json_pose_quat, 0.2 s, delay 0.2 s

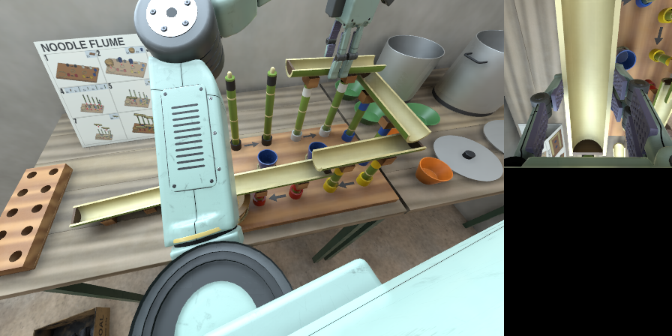R 604 -392 262, 0 0 -100, -98 19 0, 52. Base. Head -22 54. Camera 224 -28 509, 55 -22 -81, -38 -93 0
{"arm": {"position": [0.604, -0.392, 0.262], "rotation": [0.001, -0.638, 0.770, -0.001], "gripper": 0.052}, "base": [0.000, 0.000, 0.000], "head": [-0.385, 0.942]}

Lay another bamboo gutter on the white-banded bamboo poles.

{"arm": {"position": [0.604, -0.391, 0.257], "gripper": 0.043}}
